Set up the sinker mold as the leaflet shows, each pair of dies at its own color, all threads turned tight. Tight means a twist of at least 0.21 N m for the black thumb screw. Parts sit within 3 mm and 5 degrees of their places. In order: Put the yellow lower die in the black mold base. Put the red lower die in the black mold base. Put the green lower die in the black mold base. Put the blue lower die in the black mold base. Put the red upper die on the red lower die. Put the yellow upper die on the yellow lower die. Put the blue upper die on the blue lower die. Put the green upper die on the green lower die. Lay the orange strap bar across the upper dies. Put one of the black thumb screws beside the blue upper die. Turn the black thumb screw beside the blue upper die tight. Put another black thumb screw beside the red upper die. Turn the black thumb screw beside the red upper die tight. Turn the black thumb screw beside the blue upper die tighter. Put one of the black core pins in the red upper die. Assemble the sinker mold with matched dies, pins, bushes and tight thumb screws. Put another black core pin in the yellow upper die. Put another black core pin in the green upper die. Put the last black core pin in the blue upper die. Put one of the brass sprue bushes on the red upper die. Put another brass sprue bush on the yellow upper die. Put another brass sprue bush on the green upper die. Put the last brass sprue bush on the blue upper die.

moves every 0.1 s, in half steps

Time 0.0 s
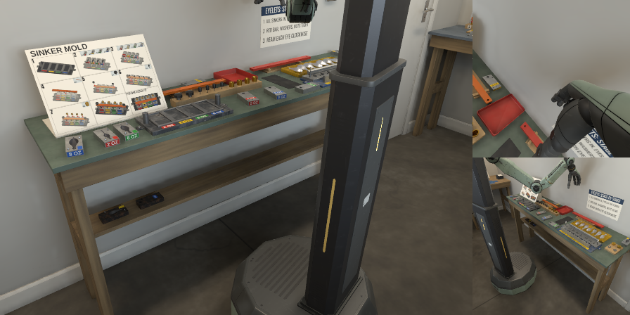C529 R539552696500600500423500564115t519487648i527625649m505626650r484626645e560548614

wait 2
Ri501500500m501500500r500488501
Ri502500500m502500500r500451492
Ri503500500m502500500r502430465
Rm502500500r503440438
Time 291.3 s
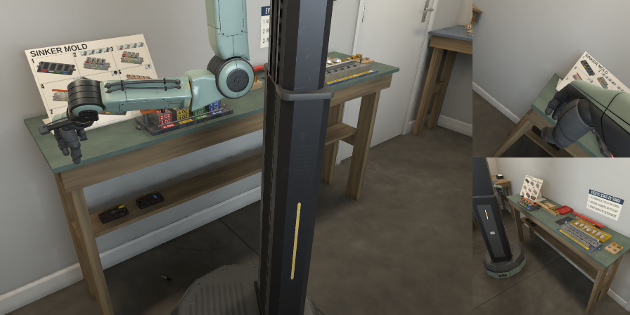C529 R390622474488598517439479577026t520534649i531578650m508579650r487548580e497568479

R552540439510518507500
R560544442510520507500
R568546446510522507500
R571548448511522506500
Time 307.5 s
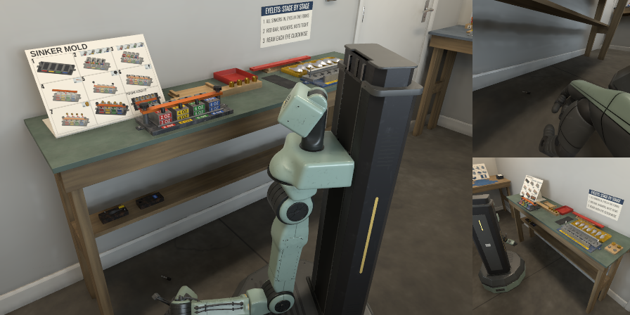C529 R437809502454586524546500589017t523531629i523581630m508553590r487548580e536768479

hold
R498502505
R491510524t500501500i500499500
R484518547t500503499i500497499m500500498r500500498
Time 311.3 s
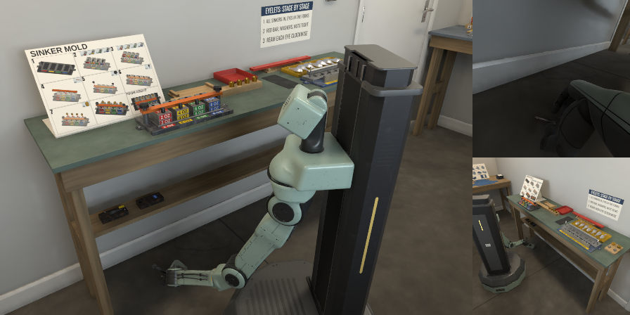C529 R417849576452585522542500591013t522534628i523579630m508553589r487548580e501759500

R502524519
R501520506
R502520499
R500516500
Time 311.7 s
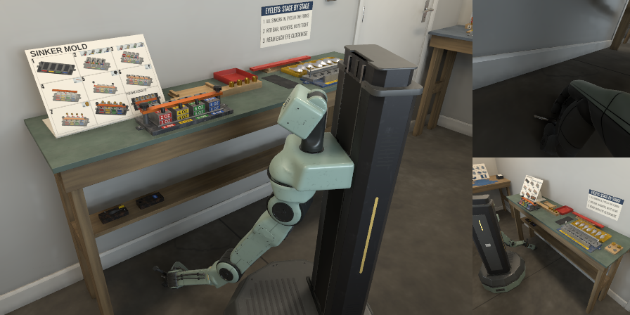C529 R417853577452585522542500591013t522534628i523579630m508553589r487548580e496756503

R500512500
R500508500
Rt500499501
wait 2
R502506499t500503501i500497500
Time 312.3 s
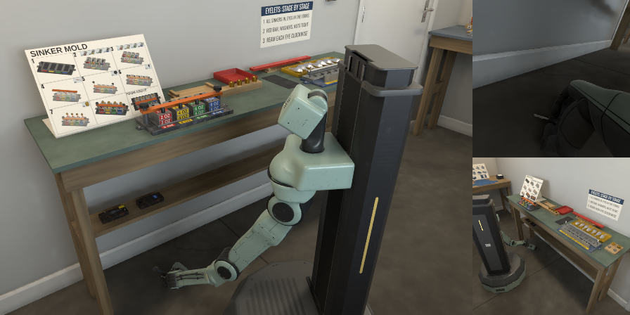C529 R417854577452585522542500591013t522533628i523579630m508553589r487548580e494755504

R502504499t500504501i500496500
Ri500495500
Ri501495500
Rt500503500i501495500
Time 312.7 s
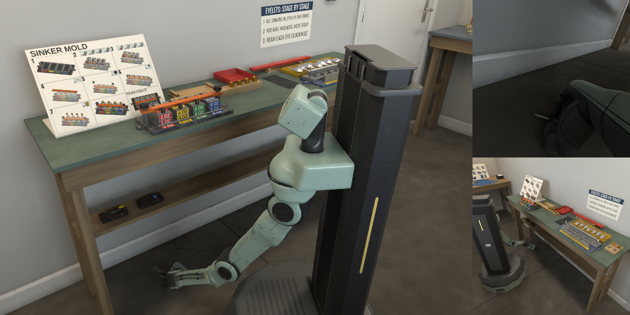C529 R416854577452585522542500591009t523536628i524575630m508552589r487548580e495755504

Ri501495500
Rt499503500i500495500
Rt499503500i500495500
Rt499504500i500495500
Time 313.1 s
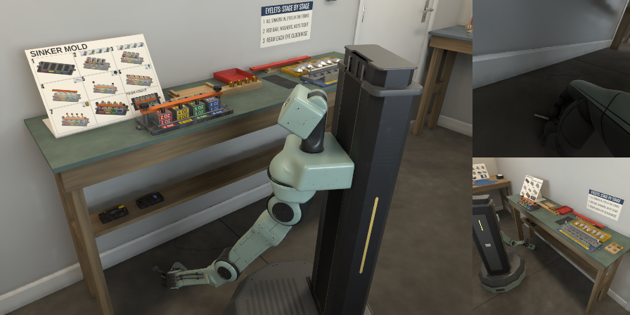C529 R416854577452585522542500591004t523537629i524569631m508552589r487548580e495755504

Rt499500500i500499500
Rt500502499i501498498m500500499r500500499
Rt500504498i501497497m500500496r500500496
hold
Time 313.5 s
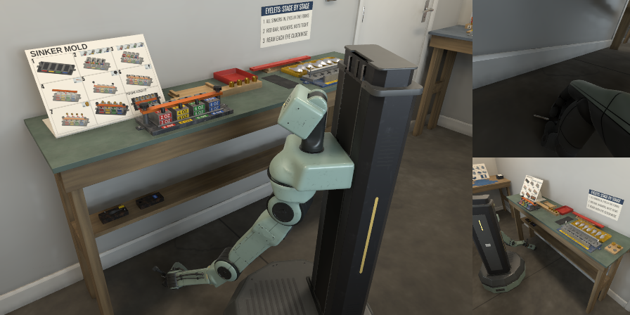C529 R417854578452585522542500591003t523538628i525568630m508553588r487549579e495755504

Rt500505499i500496499m500500496r500500496
Rm500500496r500500497
Rm500500496r500500497
Rm500500496r500500497
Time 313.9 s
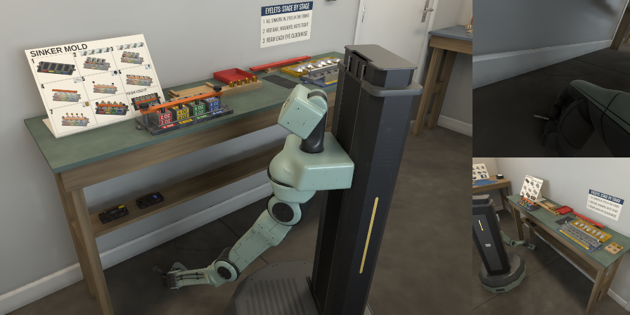C529 R417854578452585522542500591003t523538628i525567630m508553583r487549574e495755504

R502500499m500500496r500501497
R502494499
R502486499m500500497r500501497
R500480500t500502499i500498499m500501498r500501498
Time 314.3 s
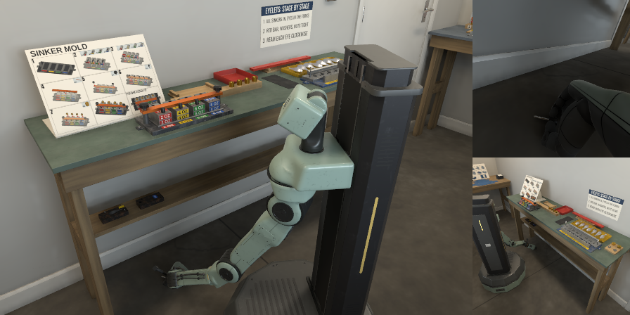C529 R417853577452585522542500591002t522539629i525567630m508553579r487550571e497756503

R500480500m500501501r500501500
R500482500m500500503r500500502
R500484500
hold
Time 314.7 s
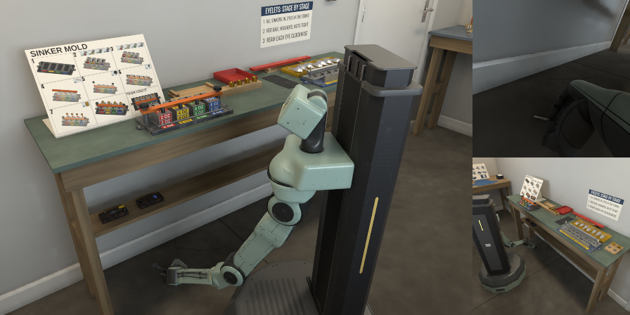C529 R417848577452585522542500591003t522538629i525567631m508553580r487550571e500758501

hold
Rm500500502r500500501
hold
hold
R493480484
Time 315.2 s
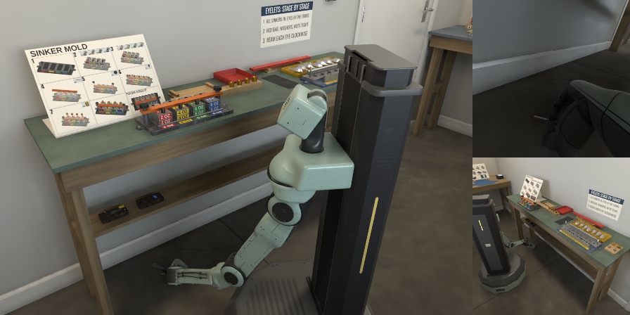C529 R417848577452585522542500591003t522538629i525567631m508553582r487550572e501758501

R485458463
R480440445502498499500
R475430435
R479424428501494497500t501503499m500500499
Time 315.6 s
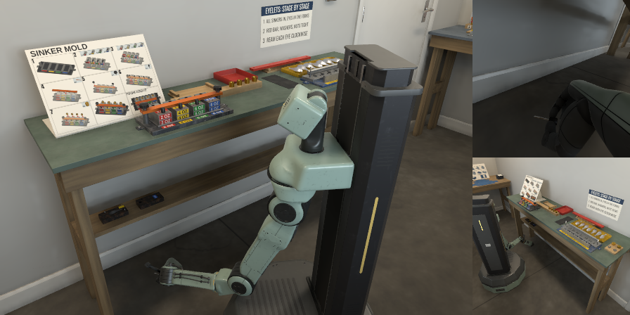C529 R412833564452585522541499591003t522538629i525567631m508553582r487550572e506762494

R484424426500488496500t501504499i500497499m500500498r500500499
R492426424502480495500m500500497r500500498
R499428424503474492500t501505498i501496498m500500497r500501497
R507430422504468489500t501504498m500501497r500501497
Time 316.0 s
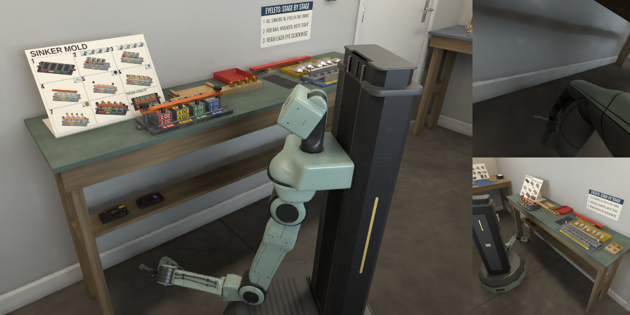C529 R411817547454587517525495597002t523539628i525567631m508553579r487551570e515766487

R513430422506464489500t501505498i501495498m500501497
R519436421507458486500r500501498
R525438423507454486500
R525440425507454486500
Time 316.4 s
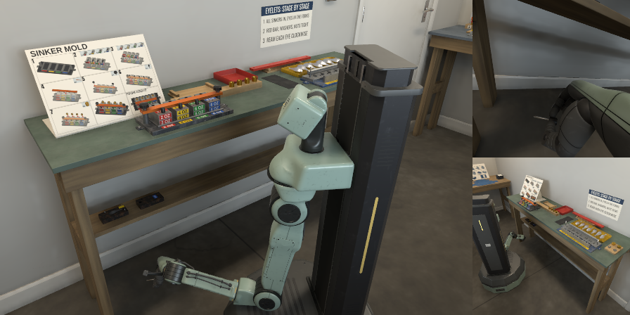C529 R415804531458591509497489599002t523539628i525567631m508554576r486552568e528768482

R525442425506454484500
R525442425506454484500
R525440425506454484500
R526442422506452484500
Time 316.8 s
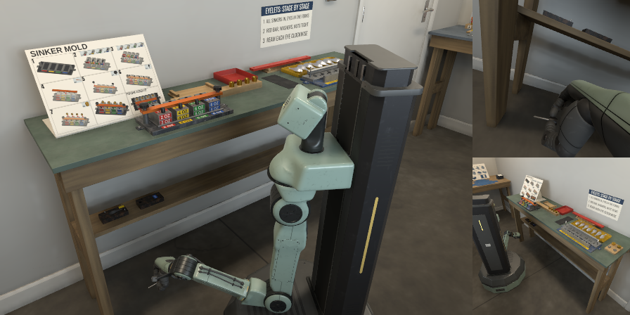C529 R422789512469595500458486590002t523539628i525567631m508554576r486552568e537769481

R525442423506452484500
R525442425506454484500
R524442426506456484500
R520454438505462487500
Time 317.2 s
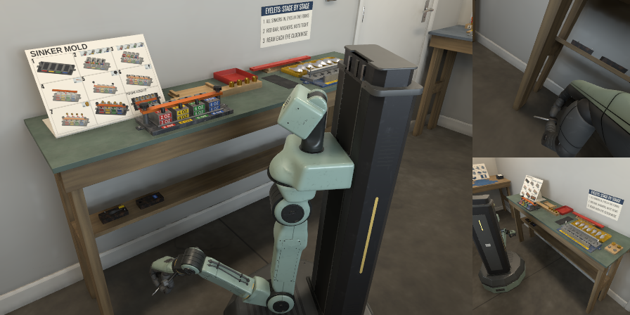C529 R428776496480598497430488570002t523539628i525567631m508554576r486552568e538769480

R513468457502472490500
R507484477501486493500
hold
Rt501504499i501497499
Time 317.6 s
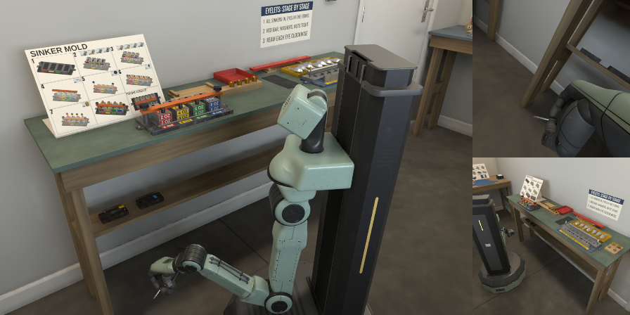C529 R430774491485599497423490563002t523539628i525567631m508554576r486552568e536769480

Rt501503499i500497499m500500502r500499502
Rm500499504r500498503
Rm500499504r500498504
R500498500m500499503r500499503
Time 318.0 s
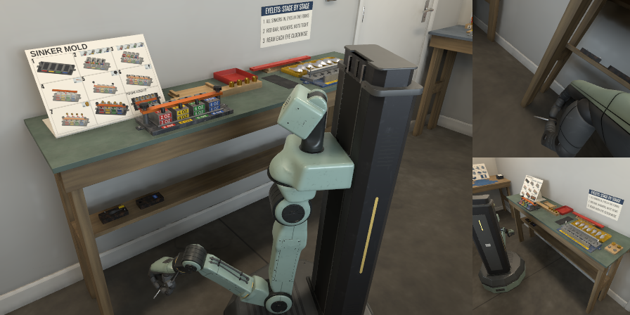C529 R430774492485599497423490563002t523539629i524567631m508553580r487550571e536769480

R500494500
R500486500e500486500
R500480500e503476501
R500476500e503472501
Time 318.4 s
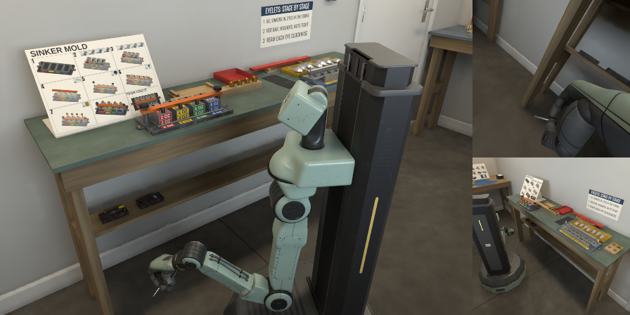C529 R430770492485599497423490563002t523539629i524567631m508552581r487550572e536766480

R500470500e502470499
R500464500e500464500
R500458500e498460501
R500452500e496458500
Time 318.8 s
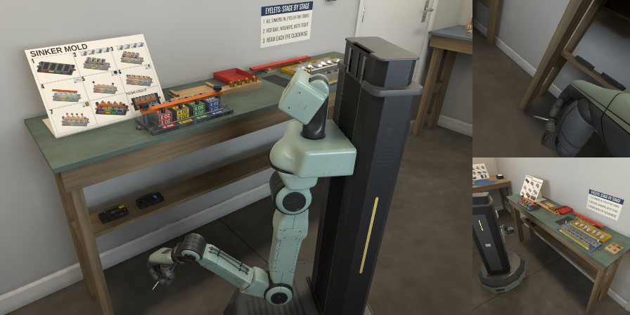C529 R430761492485599497423490563002t523539629i524567631m508552581r487550572e535758480

R500450500e494458501
R500454500e497460499
R500460500e500460500
R500460500e500460500
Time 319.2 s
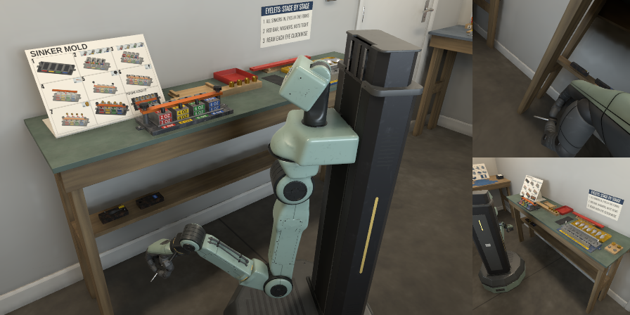C529 R430752492485599497423490563002t523539629i524567631m508552581r487550572e535749480

R500460500e500460500
R500462500e503460501
R500462500e503460501
R500460500e500460500
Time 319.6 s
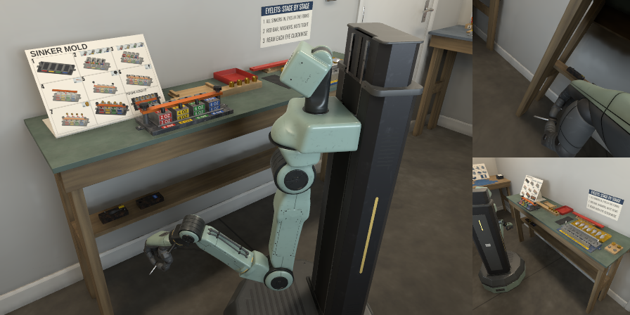C529 R430742492485599497423490563002t523539629i524567631m508552581r487550572e535740480

R500460500e500460500
R500460500e500460500
R500460500e500460500
R500462500e502460499
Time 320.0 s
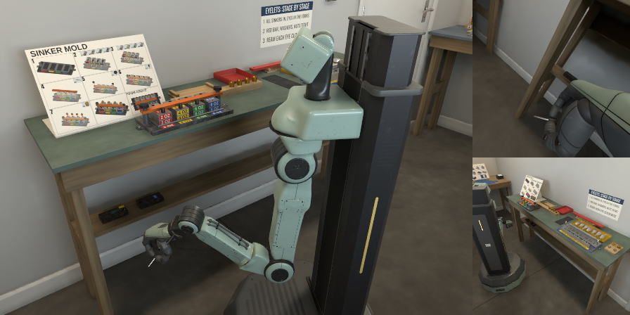C529 R430733492485599497423490563002t523539629i524567631m508552581r487550572e535731480

R500460500e500460500
R500460500e500460500
R500460500e500460500
R500462500e502460499
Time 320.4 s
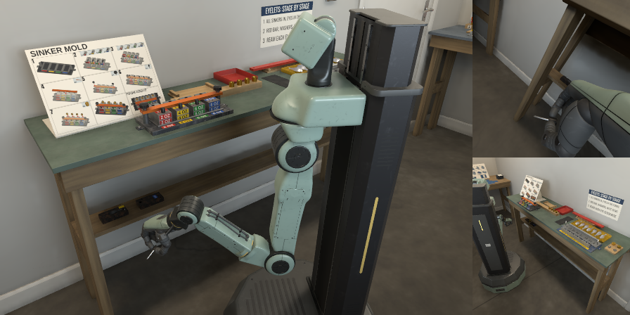C529 R430724492485599497423490563002t523539629i524567631m508552581r487550572e535722480

R500458500e500460500
R500458500e500460500
R500460500e500460500
R500462500e503460501
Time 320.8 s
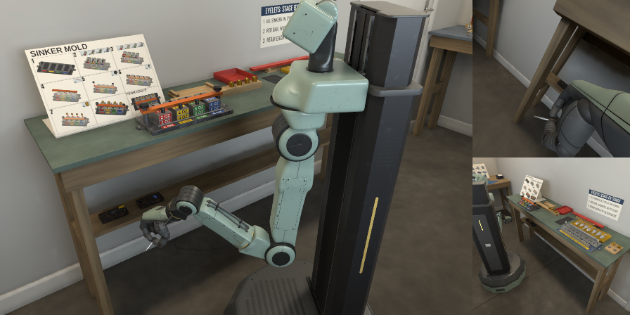C529 R430715492485599497423490563002t523539629i524567631m508552581r487550572e535713480

R500460500e500460500
R500460500e500460500
R500458500e500460500
R500460500e502460499
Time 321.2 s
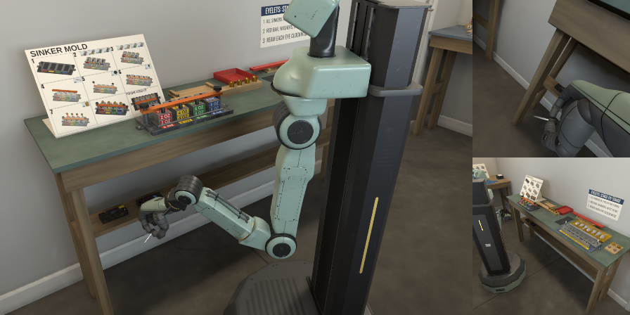C529 R430706492485599497423490563002t523539629i524567631m508552581r487550572e535704480

R500460500e502460499
R500460500e500460500
R500460500e500460500
R500460500e500460500
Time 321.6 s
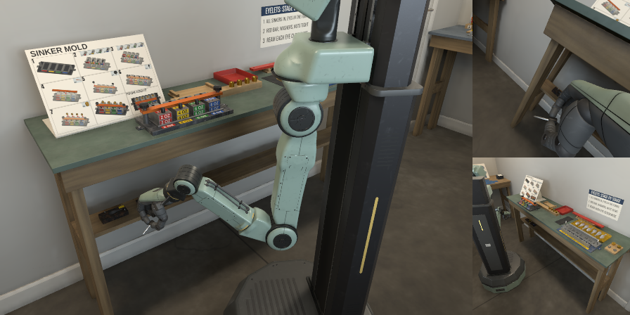C529 R430697492485599497423490563002t523539629i524567631m508552581r487550572e535695480

R500460500e500460500
R500462500e502460499
R500460500e500460500
R500460500e500460500
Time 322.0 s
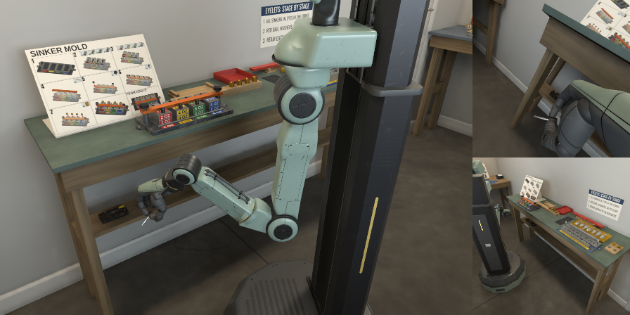C529 R430688492485599497423490563002t523539629i524567631m508552581r487550572e535686480

R500460500t500502500m500500501r500500501e500460500
R500460500e500460500
R500460500e500460500
R500462500e503460501
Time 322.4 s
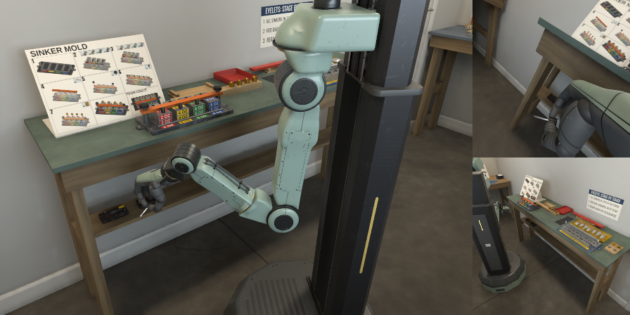C529 R430679492485599497423490563002t523538629i525567631m508552582r487550573e535677480

R500468500e507460501
R500476500e509466500
R500482500e504478500
R500488500e500488500
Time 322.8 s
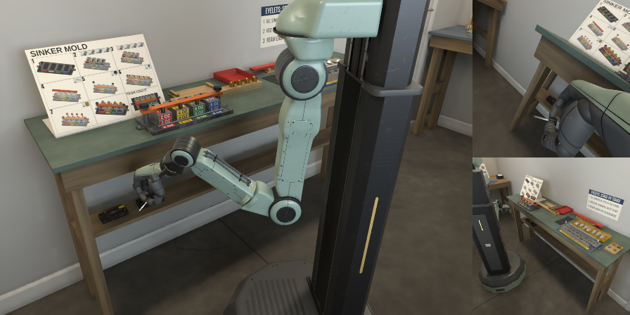C529 R430674492485599497423490563002t523538629i525567631m508552582r487550573e536669480

hold
R500496500
hold
hold
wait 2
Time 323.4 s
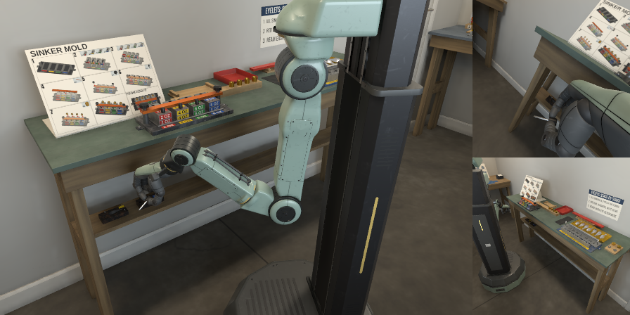C529 R430674492485599497423490563002t523538629i525567631m508552582r487550573e536669480

R500492500e500494500
R500484500e500484500
R500476500e500476500
R500470500e502470499
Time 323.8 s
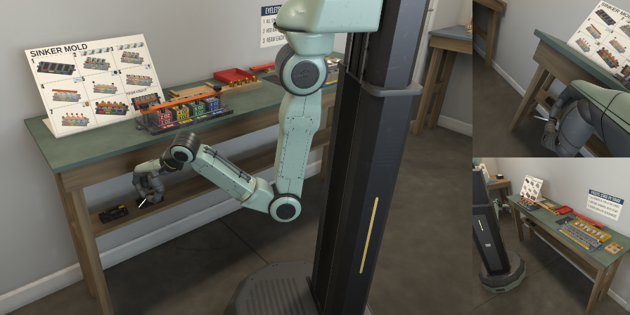C529 R430670492485599497423490563002t523538629i525567631m508552582r487550573e536666480

R500464500e500462500
R500456500e498458501
R500450500e494458501
R500448500e494460501
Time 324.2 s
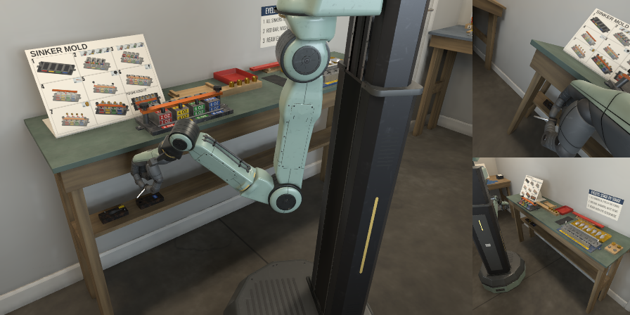C529 R430660492484599497423490563002t523538629i525567631m508552582r487550573e535657480

R500456500e497460499
R500462500e500460500
R500462500e500460500
R500458500e500460500
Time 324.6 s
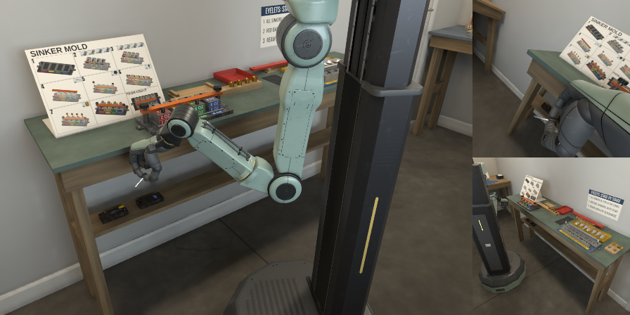C529 R430651492485599497423490563002t523538629i525567631m508552582r487550573e535648480

R500460500e502460499
R500460500e502460499
R500462500e503460501
R500460500e500460500
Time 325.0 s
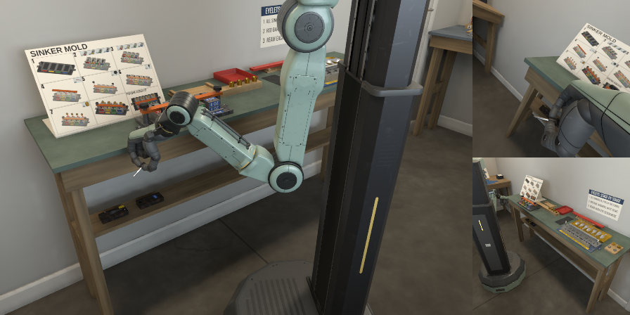C529 R430642492485599497423490563002t523538629i525567631m508552582r487550573e535639480

R500460500t500504498e500460500
R500458500e500460500
R500460500e500460500
R500462500e502460499
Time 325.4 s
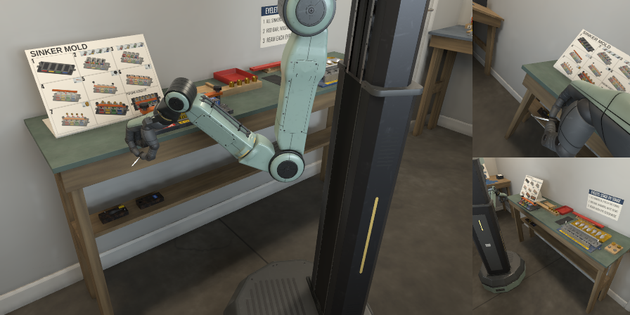C529 R430634492485599497423490563002t523539629i525567631m508552582r487550573e535630480

R500460500e500460500
R500458500e500460500
R500460500e502460499
R500460500e502460499
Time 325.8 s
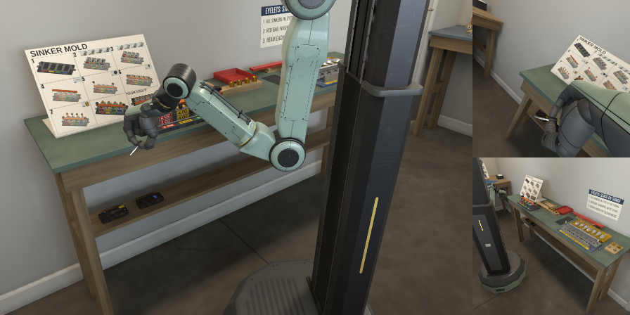C529 R430624492485599497423490563002t523539629i525567631m508552582r487550573e535621480

R500460500e502460499
R499458498e500460500
R500458500e500460500
R500462500e503460501
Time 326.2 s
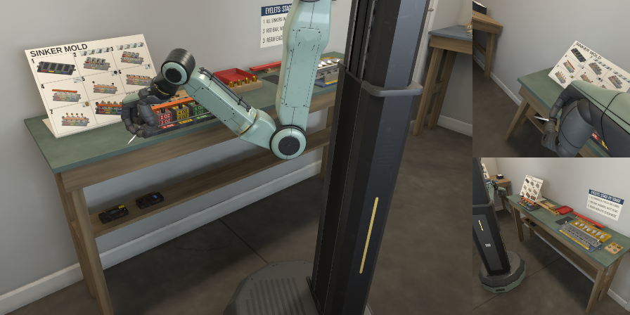C529 R430614492485599497423490563002t523539629i525567631m508552582r487550573e535612480

R500462500e503460501
R500458500e500460500
R500458500e500460500
R500462500e503460501
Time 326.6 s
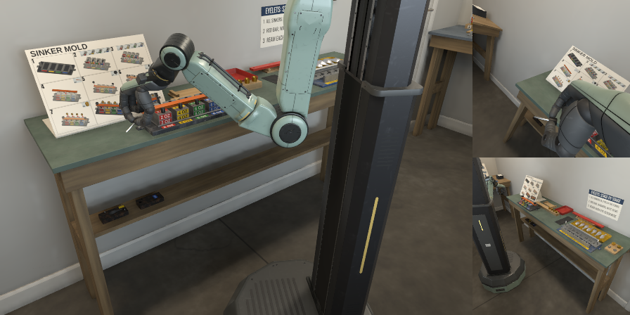C529 R430605492485599497423490563002t523539629i525567631m508552582r487550573e535602480

R500470500e509460500
R500478500e509466500
R502484499e504480500
hold
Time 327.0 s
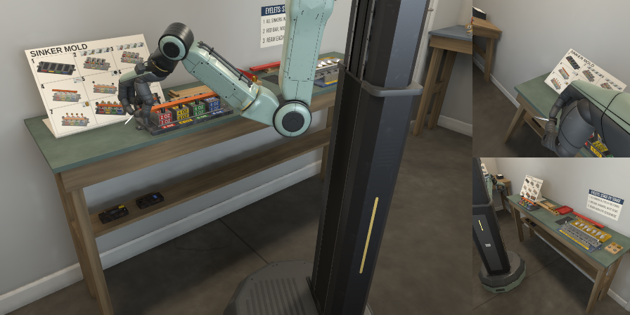C529 R430601492485599497423490563002t523539629i525567631m508552582r487550573e536595480

hold
R511496524505490496500
R525492550512478492500
R537492573515470489500
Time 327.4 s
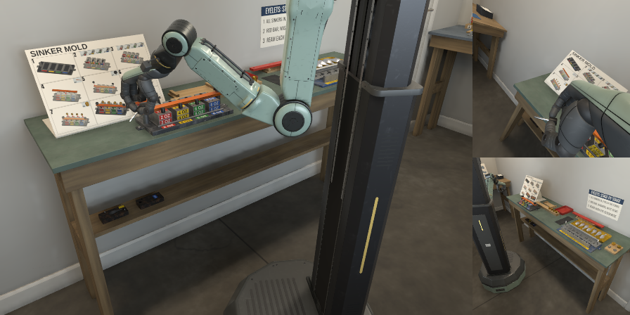C529 R432600495487599499419490558002t523539629i525567631m508552582r487550573e537595481

R543494586518466487500t501504499i501497498
R545496590523466488500i501496498m500501499r500500499
R546496587526464489500t501505498i501495497m500501498r500501498
R547498586526464490500m500501497r500501497
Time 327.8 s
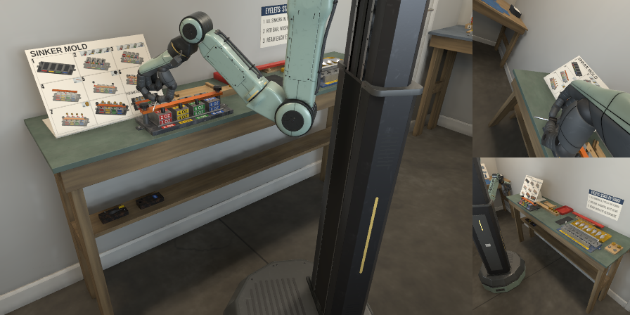C529 R443599517495599514405491530002t523539629i525567631m508553581r487550572e540595480

R547498584526466495500m500500497r500501497
R546500582527466497500t501505498m500500497r500501497
R545502581530468498500
R542504578529468500500
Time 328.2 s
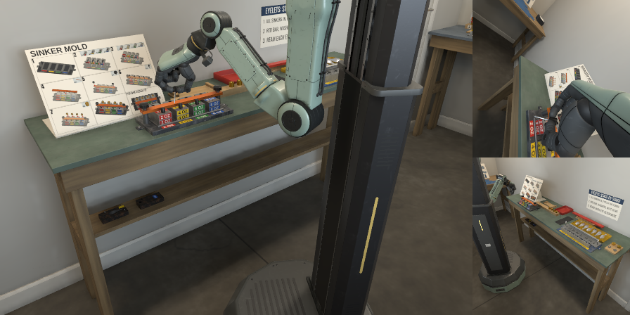C529 R453598536491594532401490502002t523539629i525567631m508553577r486552568e543595478

R542506573528470503500
R541508572528470505500i501496498m500501499r500500499
R540510570530470508500
R540510570531472510500t501503499i501497499m500500501r500500501
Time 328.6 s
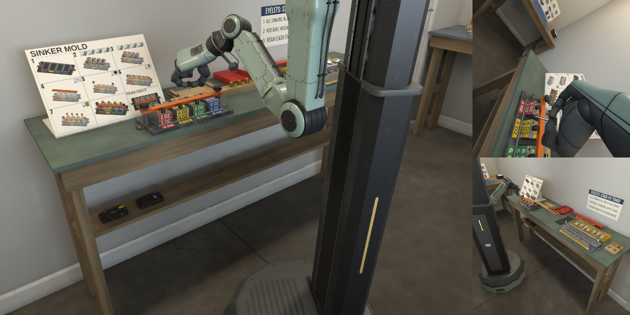C529 R460599551480587546403488479002t523539629i525567631m508554576r486552568e544595475

R540512570529472511500t500503499m500499503r500499503
R538512571529470511500i500497499m500499504r500499504
R540512574530470513500m500499503r500499503
R541514576530468513500m500500503r500499502
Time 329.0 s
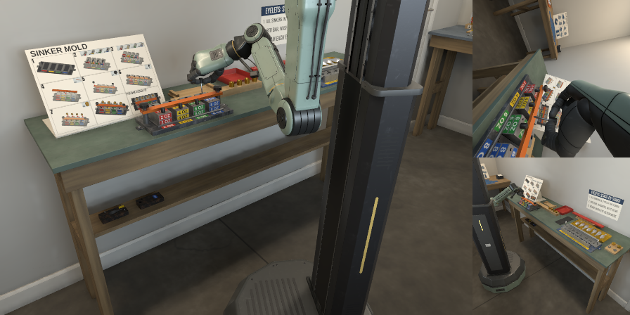C529 R470602570457569558413486452002t523539629i525567631m508553580r487551571e541595479

R539518572530470513500
R534528561526476510500
R524532544519482507500r500500501
R509524520510490502500
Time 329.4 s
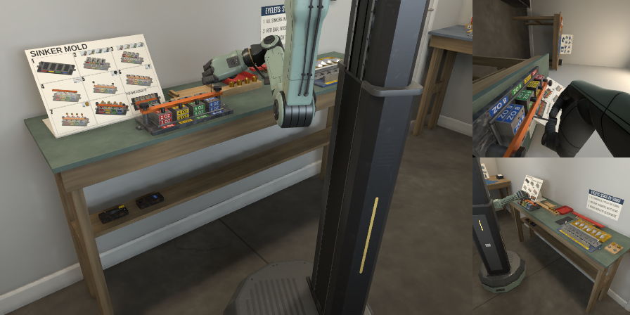C529 R476606582441555559425489435002t523539629i524567631m508553582r487550572e540595489

R502514504
R499508498
R499504498
hold
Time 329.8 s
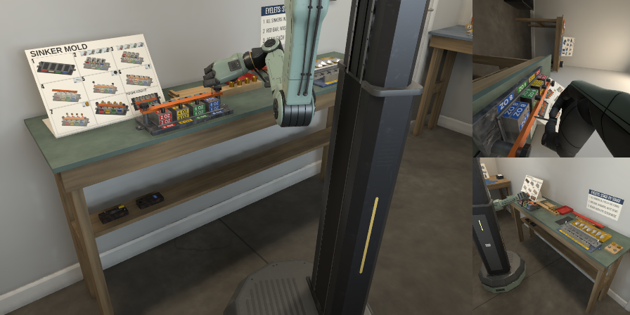C529 R477609584439553559427491432002t523539629i524567631m508553582r487550573e540595490

hold
hold
hold
hold
R500506500
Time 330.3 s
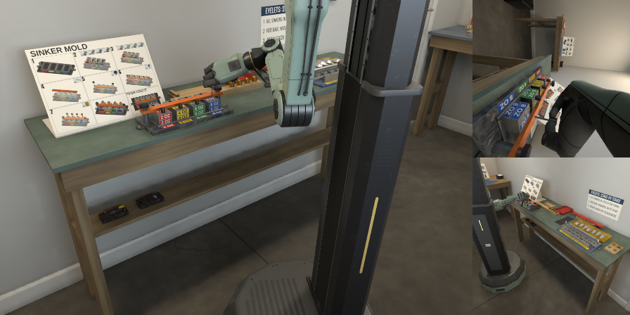C529 R477609584439553559427491433002t523539629i524567631m508553582r487550573e540595490

R501514502
R501518502
R500516500
R502512499
